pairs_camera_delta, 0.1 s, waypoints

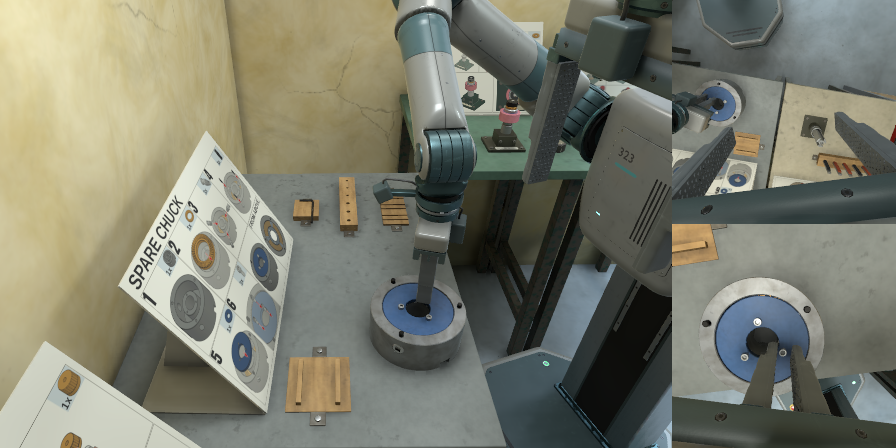R 153 114 801, 1 80 60, 28 -57 77, 18. L 223 -15 412, 0 80 59, 32 56 -76, 128. Base. Camera 648, 0 -80 -59

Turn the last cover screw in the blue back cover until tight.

R: position x=-1 y=+0 z=+0 rotation rx=-0.3 ry=-41.8 rz=-31.0 | L: position x=+1 y=+0 z=-1 rotation rx=-0.1 ry=+0.0 rz=+0.0 | base forward=+0 left=+0 turn_left=+0.0
